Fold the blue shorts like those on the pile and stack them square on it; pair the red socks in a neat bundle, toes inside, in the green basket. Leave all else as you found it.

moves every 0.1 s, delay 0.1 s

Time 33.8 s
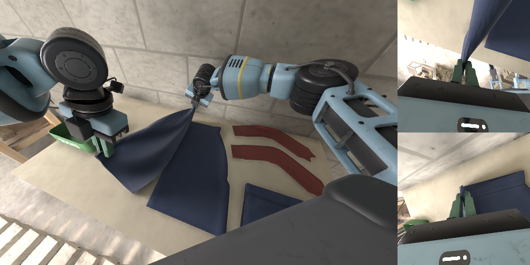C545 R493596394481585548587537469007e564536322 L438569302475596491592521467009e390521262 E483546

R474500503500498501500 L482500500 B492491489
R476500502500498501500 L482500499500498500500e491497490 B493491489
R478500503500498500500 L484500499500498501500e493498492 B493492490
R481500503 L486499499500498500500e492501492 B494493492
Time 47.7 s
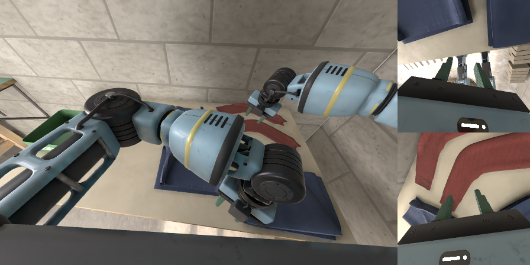C548 R563603366501594533576521438050e607535287 L520603272479598494580514442050e459546304 E503549

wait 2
R496500498499503500500 L494500508500503499500
R491500495498506501503 L487500517500507499503
R487500493497508502500 L482499524499509498500
R486499492497509502503 L480499526499510498500
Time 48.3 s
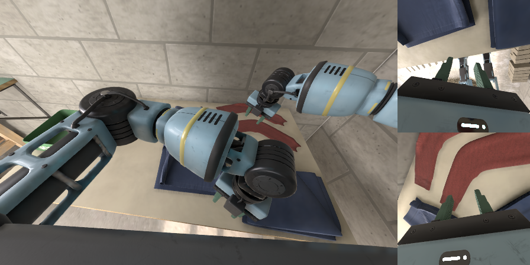C548 R561603365502595531573520435053e606535288 L517603276480598495577513438053e455546305 E503549

R485499491497511501500 L477500529499512498500
R483499491497512502500 L476500532500513497505
R481500490496512502500 L474499535500514497500
R481500489495513502506 L472499537499514497503
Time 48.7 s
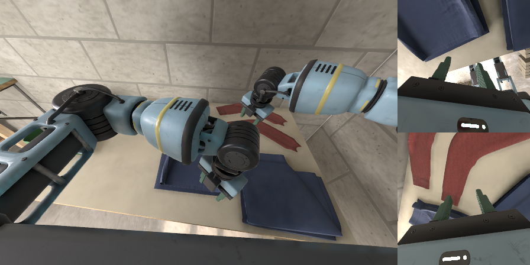C548 R553603361503596526559519422056e601534291 L506603290483599497564509424058e437545307 E503549

R480500489495514502500 L471499538499515497500e461495498
R479499488495515502503 L469499540499516497504e461495497
R478499488496515503500 L469499541500517497500e463496495
R478500487495514503503 L469500541500517497503
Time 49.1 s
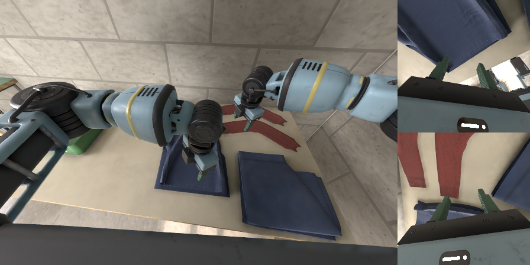C548 R546603356505598519543515411065e597534293 L495603305487599499548505412065e424543306 E503549

R478497488495514503500 L470498541499516496500
R478501488495514502503 L470500539499516497500
R479499489496514502500 L470499539500516497500
R480499489496514502500 L472499537500515497505
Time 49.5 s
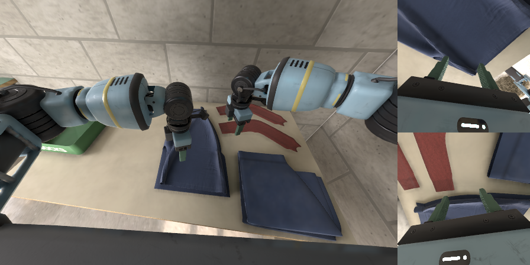C548 R535602350504599510519509402071e590534296 L479602325493600500522502402068e408544302 E503549

R481499489496513502500 L473499535499514497500
R482500490496512502504 L475499533499514497500e488497495
R484500492497510502500 L478500530500512498500
R486499492497509502500 L480499527500511498504
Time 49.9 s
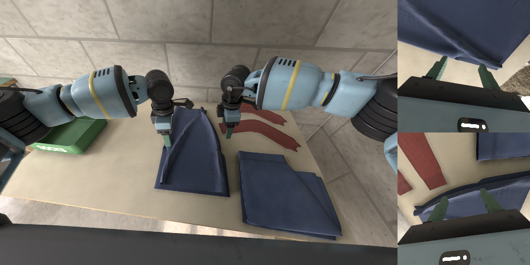C548 R527602346502600504500504400075e585535297 L468602340498600500501500400073e403544300 E503549

R487499493497508502500 L482500523500510498500
R489499495498507501500 L485499519500508498500
R494500497499504501500 L492500511
R498500499499502500503
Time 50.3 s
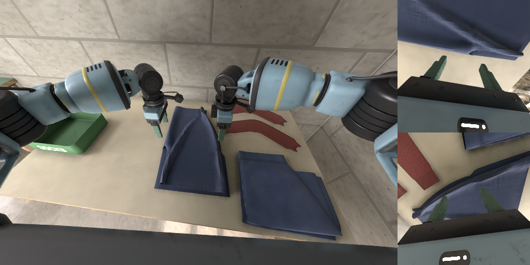C548 R522602343500600500488500401075e583535298 L460602349500600499488500401077e401544300 E503549

L501500500501501500500
hold
hold
hold
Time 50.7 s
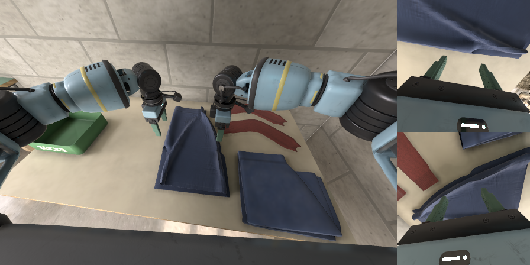C548 R521602343500600500487500401078e582535298 L460602350500600500487500401077e401544300 E503549

R493501491 L499501488500500500496
R486503482501500500503 L498503476500500500491
R481506476 L496506468
R479509474500500500504e493499502 L496510466499500500495e482501490
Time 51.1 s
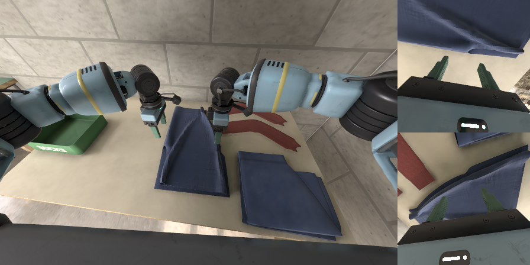C548 R517603338500600501487501401081e581535298 L460603343501600501487501401068e396545297 E503549

R479514473 L497514465
R480517473 L498517466500500500496
R482520475 L499521470
R486523479 L499523475500499500497
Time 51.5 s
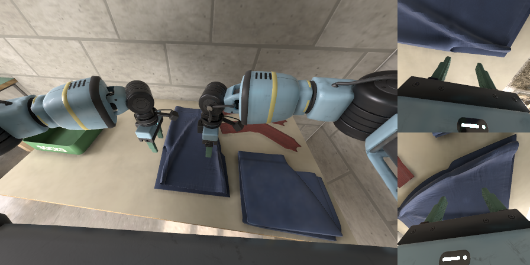C548 R508609326500600500487500401082e577537299 L459609328500600501487501401059e389548293 E503549

R490526483 L501527480
R492527486 L501530484499500501500
R494526490 L502528489
R496522493 L502524493
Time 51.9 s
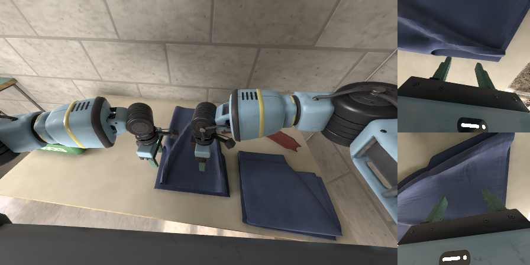C548 R504620319500600500487500401082e574543300 L459621319500600500488500401056e389554291 E503549

R498513496 L501514496
L500504499
L500500500
hold
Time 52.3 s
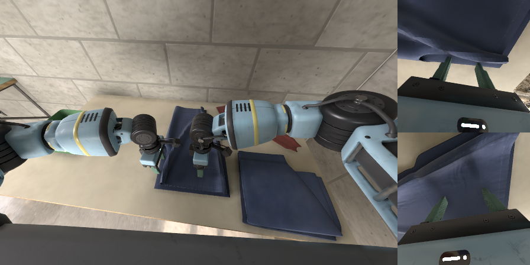C548 R503625318500600500487500401082e574545300 L459626318500600500488500401056e389556291 E503549

L500501500
R500503500 L500504500
R500505500 L500507500e500500500
L500506500
L500502500500500500497
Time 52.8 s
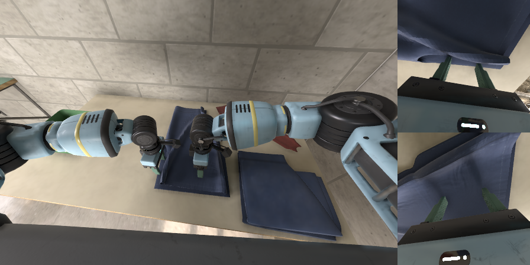C548 R503627318500600500487500401082e573546300 L459628318500600500488500401056e389556291 E503549

L500501500500500500496
hold
hold
L500501500500500500503
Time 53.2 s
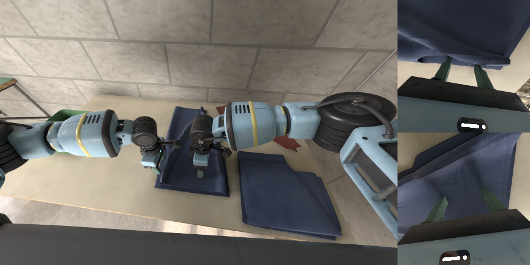C548 R503627318500600500487500401082e573546300 L459628318500600500488500401052e389556291 E503549

hold
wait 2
R500501500 L499502500
R500502500 L500503500
R500502500
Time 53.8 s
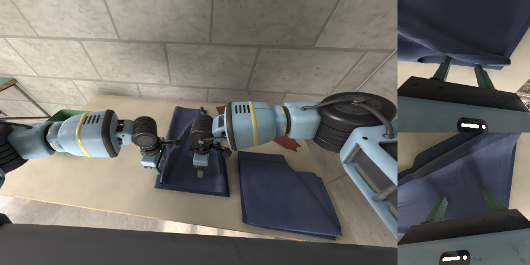C548 R503627318500600500487500401082e573546300 L459629318500600500488500401055e389556291 E503549

hold
hold
R503500500
R506500499
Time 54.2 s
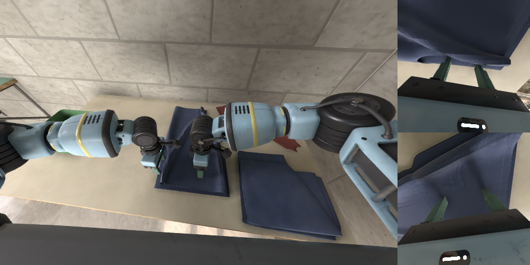C548 R503627318500600500487500401082e574546300 L459629318500600500488500401055e389556291 E503549

R508500499
R509500499
R509500499
R509500499
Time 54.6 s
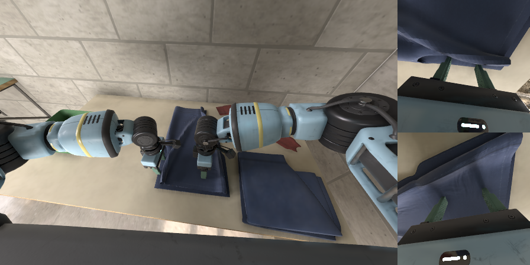C548 R507627317500600500487500401082e578546299 L459629318500600500488500401055e389556291 E503549

R508500499
R506500499
R503501500
R501501500
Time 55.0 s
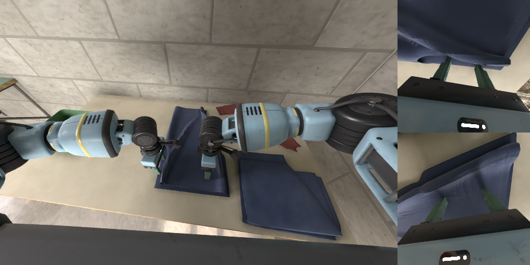C548 R510627316500600500488500401082e580546299 L459629318500600500488500401055e389556291 E503549

hold
hold
R500501500
R500502500
R500502501
